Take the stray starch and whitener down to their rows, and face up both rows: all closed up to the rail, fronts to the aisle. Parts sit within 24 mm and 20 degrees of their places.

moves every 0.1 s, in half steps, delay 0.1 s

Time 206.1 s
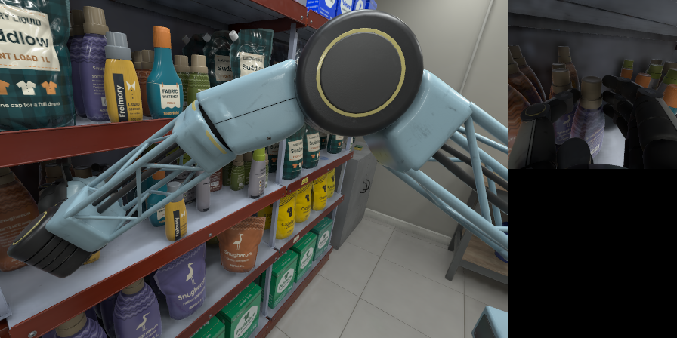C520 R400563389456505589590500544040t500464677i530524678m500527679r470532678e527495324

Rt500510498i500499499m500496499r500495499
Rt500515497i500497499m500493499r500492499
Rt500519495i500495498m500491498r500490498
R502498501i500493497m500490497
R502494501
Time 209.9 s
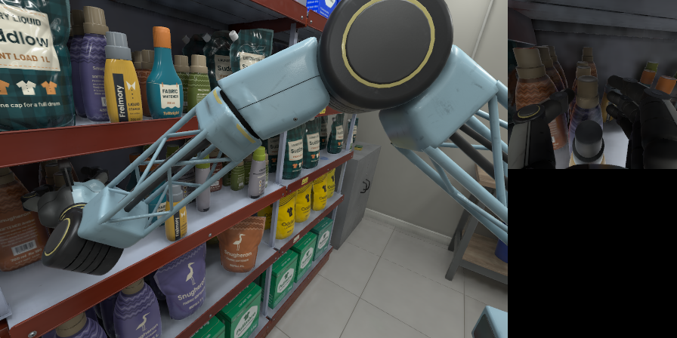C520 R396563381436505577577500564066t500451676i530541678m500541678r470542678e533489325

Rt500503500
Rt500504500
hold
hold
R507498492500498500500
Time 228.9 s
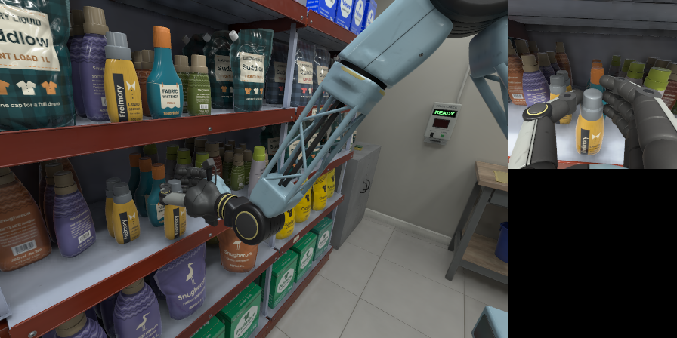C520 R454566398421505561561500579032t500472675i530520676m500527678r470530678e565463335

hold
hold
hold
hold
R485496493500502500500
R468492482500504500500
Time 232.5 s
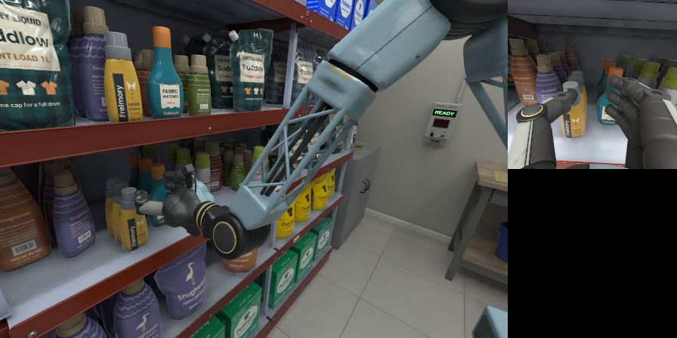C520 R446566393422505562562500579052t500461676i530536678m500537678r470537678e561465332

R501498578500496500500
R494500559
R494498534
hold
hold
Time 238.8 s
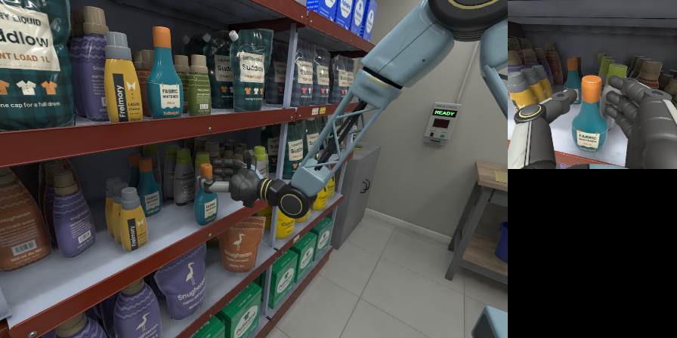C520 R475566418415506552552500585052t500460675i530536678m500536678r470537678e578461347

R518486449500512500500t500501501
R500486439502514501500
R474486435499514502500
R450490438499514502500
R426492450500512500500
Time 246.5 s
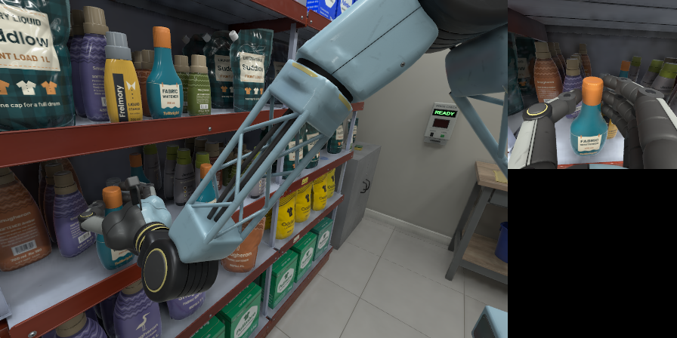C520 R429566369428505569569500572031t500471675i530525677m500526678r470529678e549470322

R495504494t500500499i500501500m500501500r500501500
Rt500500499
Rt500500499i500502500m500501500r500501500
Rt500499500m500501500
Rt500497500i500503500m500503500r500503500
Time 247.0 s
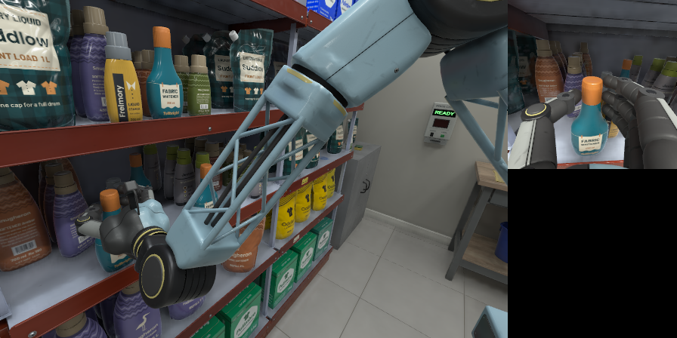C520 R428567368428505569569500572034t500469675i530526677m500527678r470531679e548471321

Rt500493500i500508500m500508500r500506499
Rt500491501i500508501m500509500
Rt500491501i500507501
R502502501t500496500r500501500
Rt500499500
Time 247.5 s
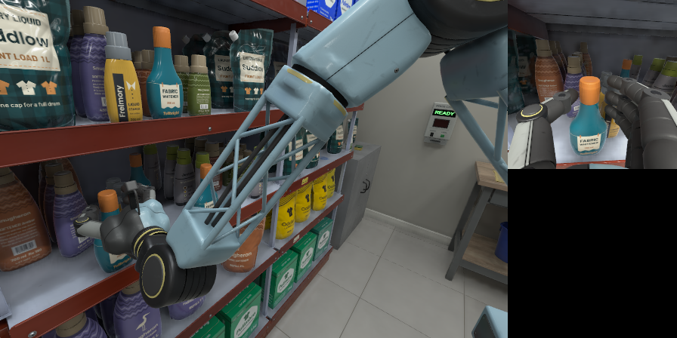C520 R428567368428505569569500572053t500460676i530535678m500536678r470537678e548471322

Rt500502500
hold
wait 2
R513498492500498500500
R527494481500494500500
R540490479500492500500
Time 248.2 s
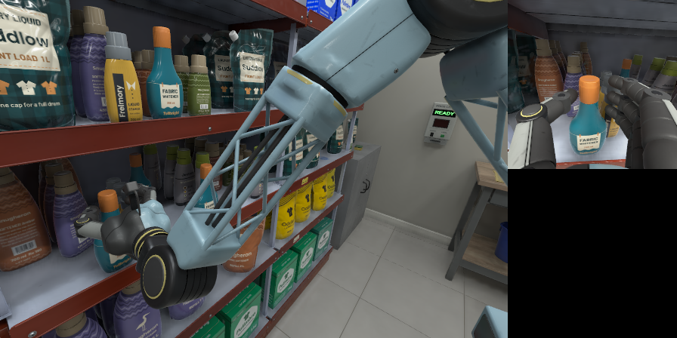C520 R430567367427505568568500573052t500461676i530536678m500537678r470537678e550469321

R546490487501490498500
R551488505500488500500
R554486527500486500500
R548484561500488500500
R536484587500490500500
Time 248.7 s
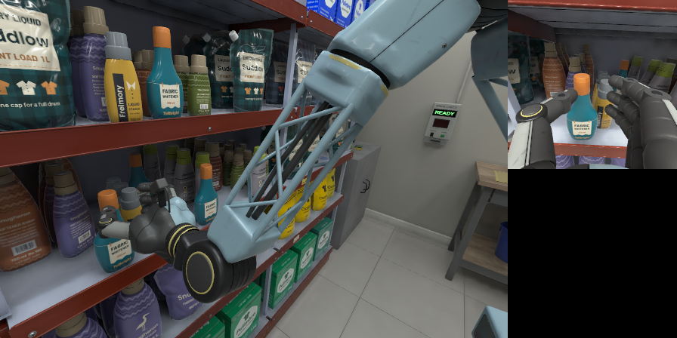C520 R442564368421505561561500579052t500461676i530536678m500537678r470536678e560462324

R520484603500490500500
R510486610500492500500
R496490612500494500500
R483498610500496500500
R467508605
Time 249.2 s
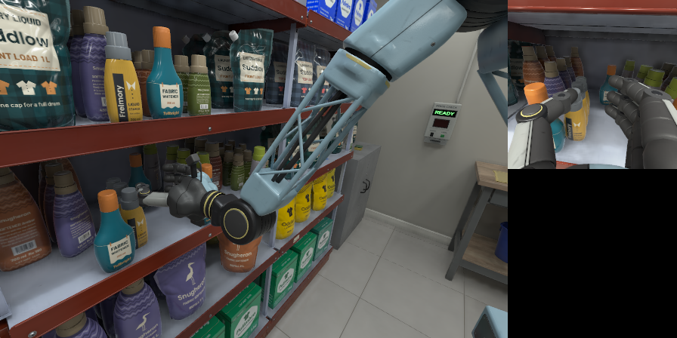C520 R445561394417505555555500583052t500461676i530536678m500537678r470536678e565463336

R456516601e469542547
R445520596500502500500
R437520589500504500500
R433514582500506500500
R431510573500508500500
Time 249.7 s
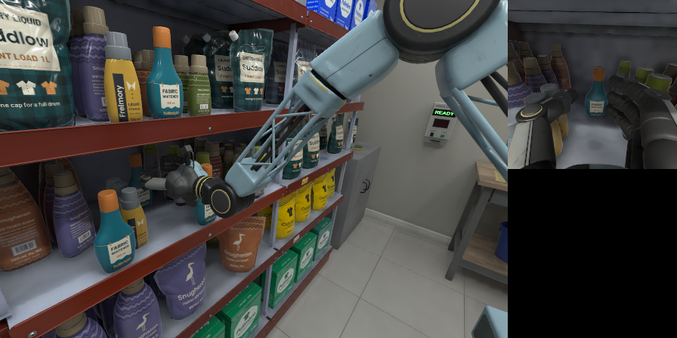C520 R432565419417505556556500583052t500461676i530536678m500537678r470536678e557475348

R442506553500508500500
R458504535
R478500516
hold
hold
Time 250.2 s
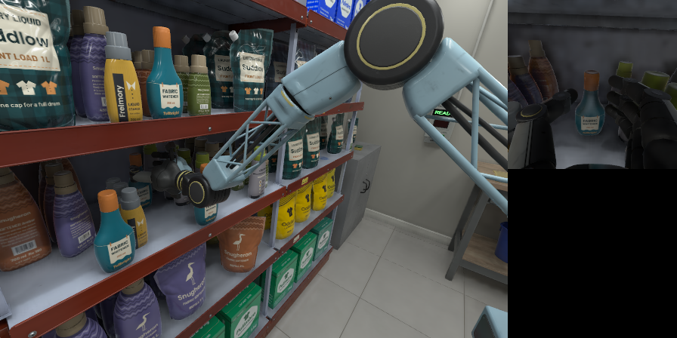C520 R421566429420505559559500580052t500461676i530536678m500537678r470536678e551481351

hold
hold
R500500500
R497500501
R489500509
R478502518
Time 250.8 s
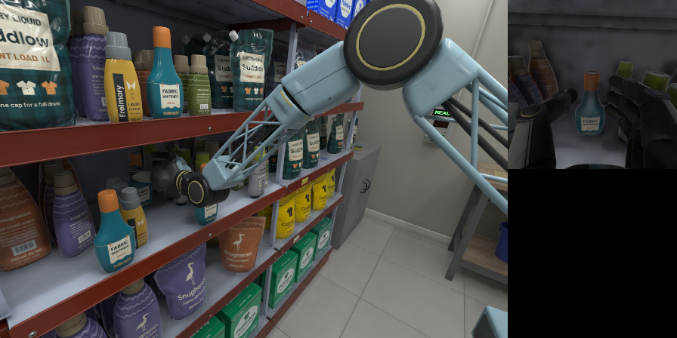C520 R421566429420505559559500580052t500461676i530536678m500537678r470536678e551482351

R466504529
R458504533500498500500t500502500i500498500m500498500r500499500
R461504530t500501500i500499500m500499500r500500501
R473502521t500504500i500497500m500498500r500498500
R486502510t500501500i500498500r500499500
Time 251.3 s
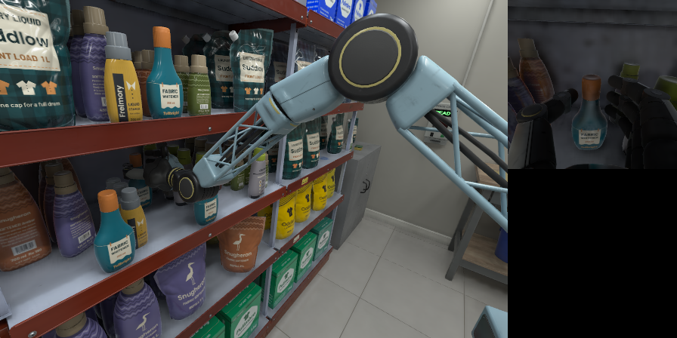C520 R412567436419505559559500581050t500462676i530535678m500536678r470536678e546489355

Rt500501500i500499500
Rt500507498i500496499m500496499r500496499
R500498500t500501500i500498500m500499500r500499500
Rt500504500i500495500m500496500r500496500
Rt500505501i500493501m500494501r500494501
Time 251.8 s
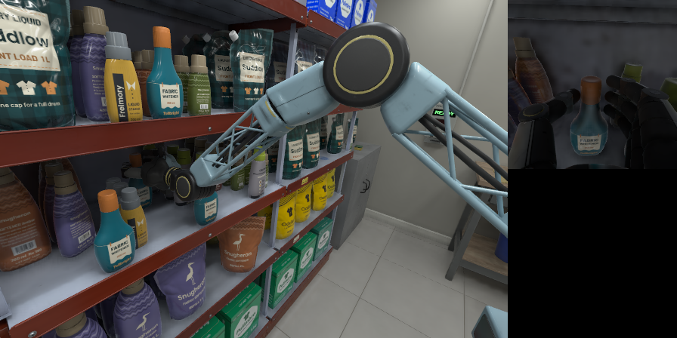C520 R411567437419505559559500581043t500466675i530532678m500533678r470534678e546490355

Rt500509500i500490500m500490500r500490500
Rt500499500i500489500m500489500r500489500
Ri500494500m500494500r500500499
Rt500504499i500499499m500500499r500498499
Rt500513497i500499498m500500499r500497498
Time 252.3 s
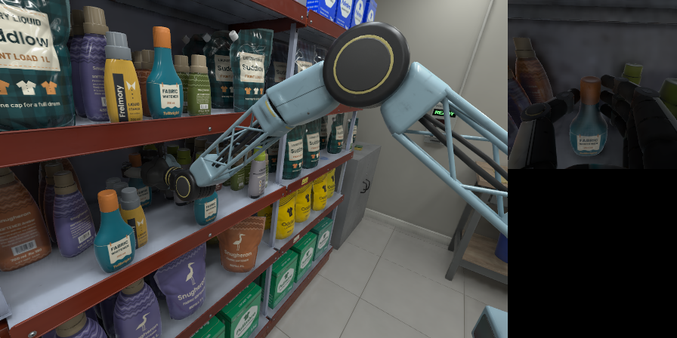C520 R411567437419505559559500581033t500466676i530522679m500523678r470528678e546490355

Rt500518495i500497498m500498498r500493498
Rt500518495i500494498m500495498r500492498
Rt500516495i500492498m500493498r500491498
R500498500t500515496
R500494500
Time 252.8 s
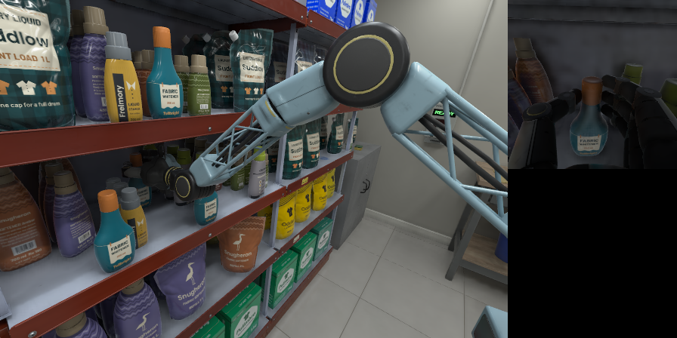C520 R411567437419505559559500581031t500471675i530524678m500525678r470529678e546490355

R502490501
R502486501
hold
hold
R500496500
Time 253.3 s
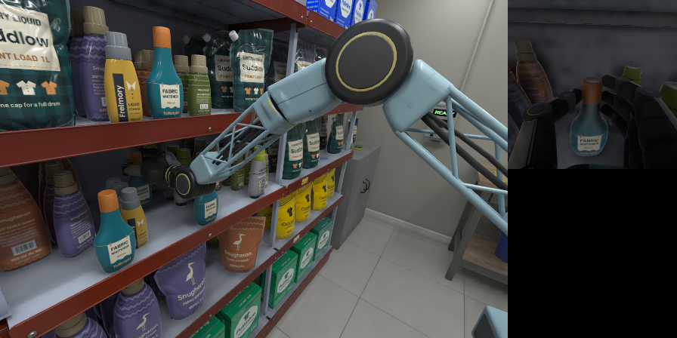C520 R411566437419505559559500581031t500471676i530524678m500525678r470529678e547489355

hold
hold
hold
R512498489
R526498477e508478482
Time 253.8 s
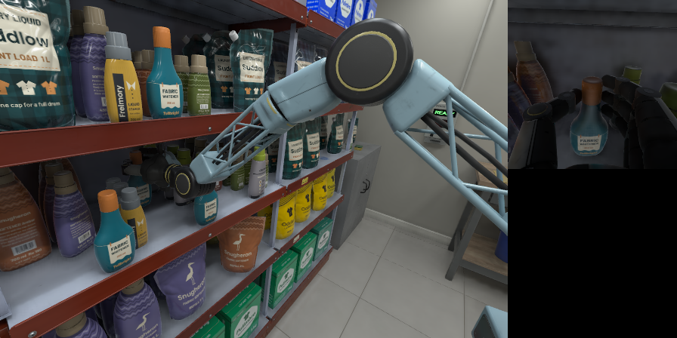C520 R412565436419505559559500581031t500471676i530524678m500525678r470529678e547488354

R546496460500502500500
R558498449500504500500
R560498448500504500500
R554500454
R540504466500502500500
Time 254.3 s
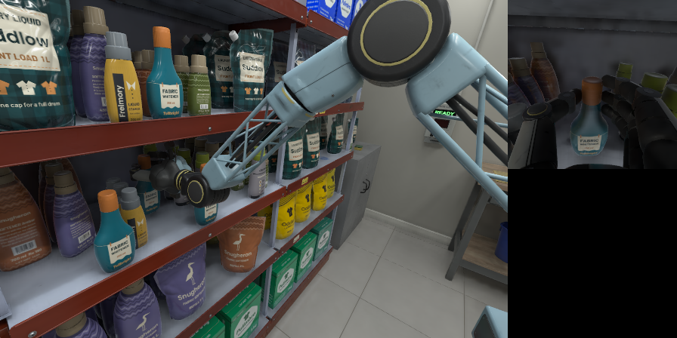C520 R424565425420505560560500580031t500471676i530524678m500525678r470529678e552478348

R526508477500502500500
R514510488
R506512495t500511497i500494498m500495499r500493498
R499508497t500504499i500498499m500498499r500497499
R495504494t500499500i500501500m500501500r500501500
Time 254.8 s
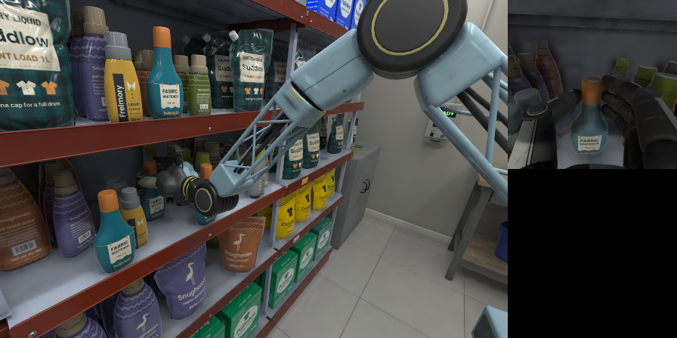C520 R428567422421505561561500579031t500470676i530524678m500525678r470530678e553477347

hold
R499502497t500499500i500501500m500501500r500501500
Ri500501500m500501500
Rt500497500i500503500m500503500r500503500
Rt500493500i500508500m500507500r500507500
Rt500491500i500511500m500509500
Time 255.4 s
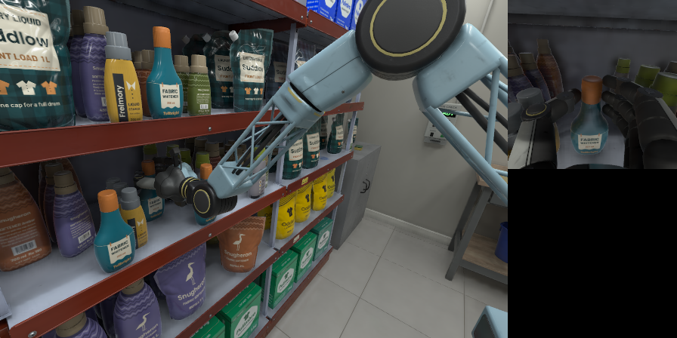C520 R427568421421505561561500579038t500467676i530527678m500528678r470533679e553477346

Rt500495500r500503500
hold
R506498495
R519494487500498500500
R536488471500494500500
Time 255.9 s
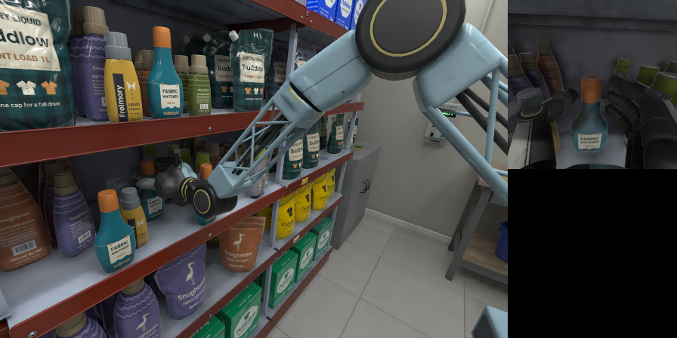C520 R428568421421505561561500579052t500461676i530537678m500536678r470537679e554476346

R553480452500492500500
R559476432500490500500
R553474416500490500500
R546478405500492500500
R537484396
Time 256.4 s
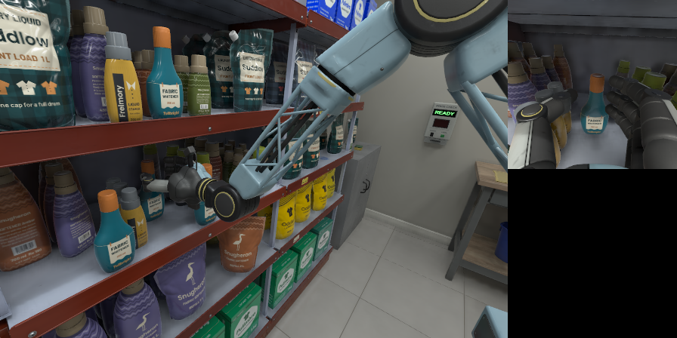C520 R441562405417505555555500583052t500461676i530537678m500536678r470537679e564465339

R526494391500496500500
R513504391
R500514393e485494453
R487518395
R478518409500502500500
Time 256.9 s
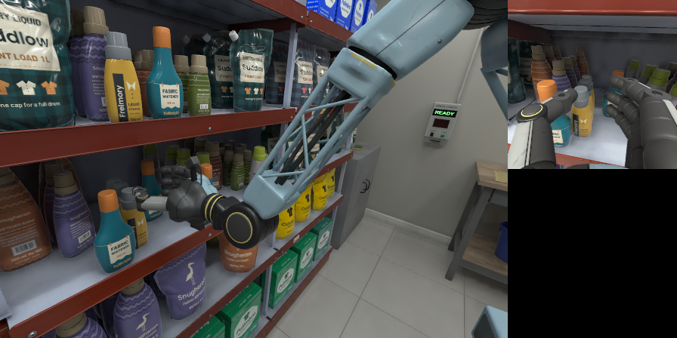C520 R444563376415505553553500585052t500461676i530537678m500536678r470537679e564461328

R475514438
R477508466500502500500
R488504486
hold
hold
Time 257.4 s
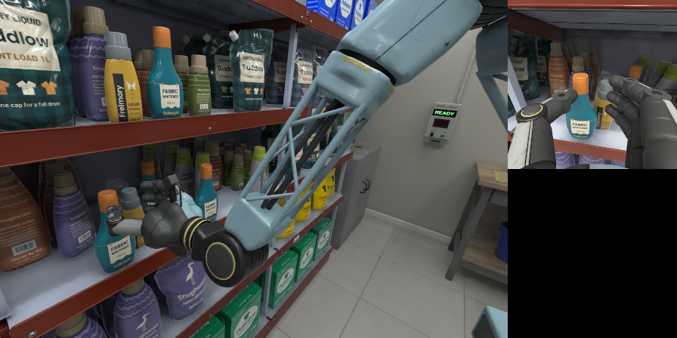C520 R440565367416505554554500584052t500461676i530537678m500536678r470537679e560463325

hold
R485502500500502500500
R470506497500506500500
R454510498500508500500
R449510501500510500500t500502500i500498500m500499500r500497499
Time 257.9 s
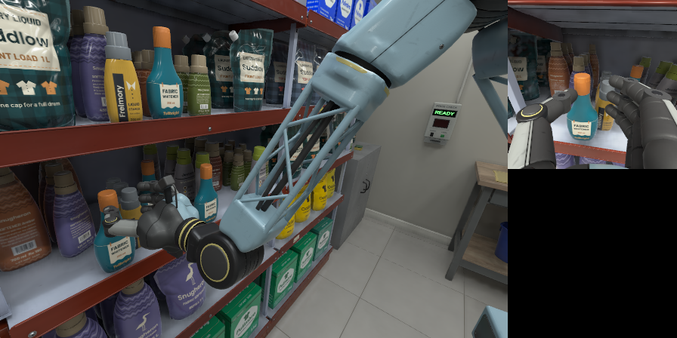C520 R436566367418505556556500583052t500461676i530537678m500536678r470537679e556465324

R455508505500510500500r500498499
R465506506500508500500t500506499i500496499m500497500r500496499
R482504505t500503500i500497500r500498500
Rt500504499i500497499r500498500
Rt500509498i500495499m500495499r500495499
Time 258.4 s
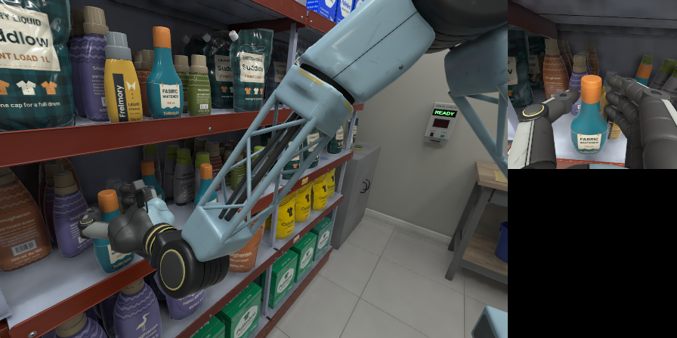C520 R428568368421505561561500579045t500465676i530533678m500534678r470534678e550470324

R500500500t500501500i500499500m500499500r500499500
Rt500498501i500496501m500496501r500497501
R500500500t500497501i500494501m500494501r500501501
Ri500490500m500490500
Ri500489500m500489500
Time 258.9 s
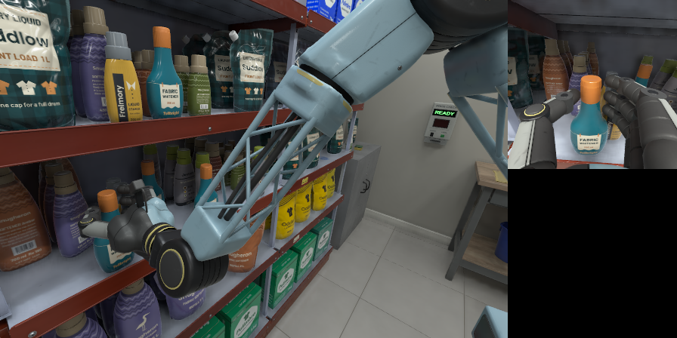C520 R428568368421505561561500579038t500466676i530527678m500528678r470531678e550470324

Ri500495500m500494500
Ri500499500m500499500r500499500
Rt500507499i500499499m500498499r500496499
Rt500513497i500496498m500495498r500494499
Rt500516495i500493497m500493497r500492498
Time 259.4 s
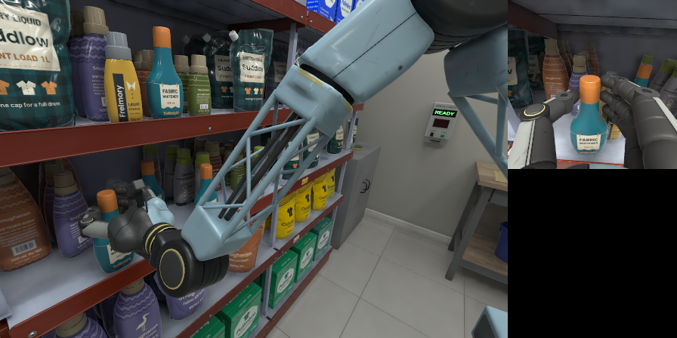C520 R428568368421505561561500579031t500468676i530521678m500523679r470529678e550470324

Rt500514496m500492497
R500496500t500514496i500491498m500490497r500493499
R500494500
R500488500
R502486501
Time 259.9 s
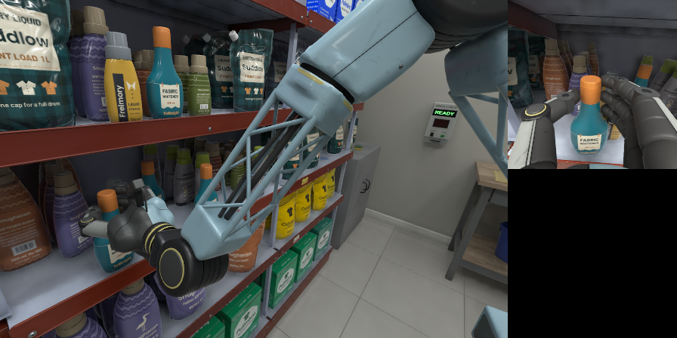C520 R428567368421505561561500579030t500469675i530521678m500522678r470528678e551469323

hold
R500494500
hold
hold
hold
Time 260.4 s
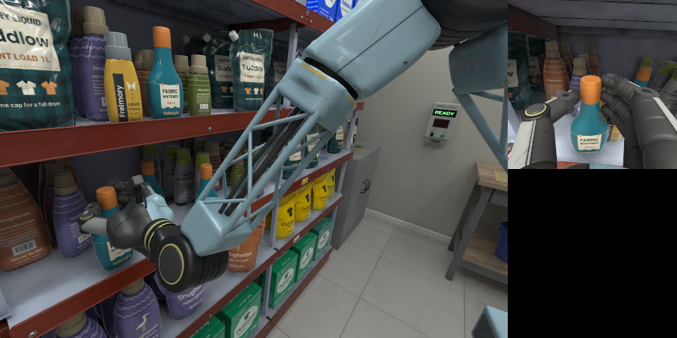C520 R428566368421505561561500579030t500469675i530521678m500522678r470528678e552468323

R515490498
R529480501
R546472508
R554474523500502500500
R563482547
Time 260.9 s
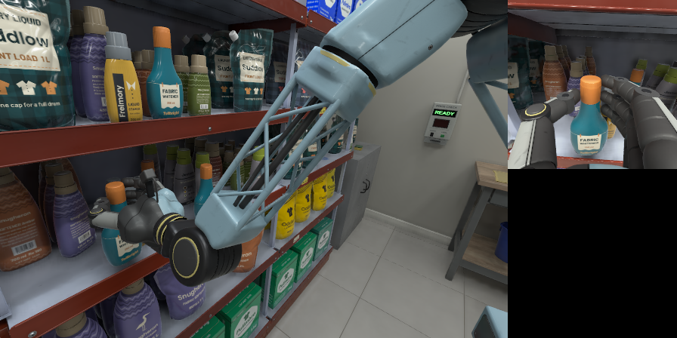C520 R437561371421505562562500579030t500469675i530521678m500522678r470528678e558463323

R566490569
R565498587
R554502594
R535506597500502500500
R514510595
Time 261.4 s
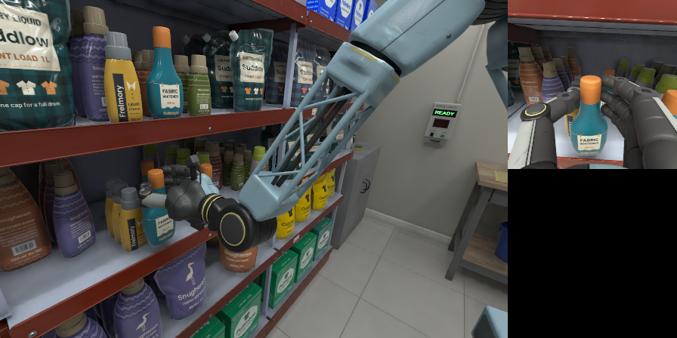C520 R450561390422505562562500578030t500469675i530521678m500522678r470528678e566460330

R484514591500504500500
R461514586
R446512571
R450512560500502500500
R462510542
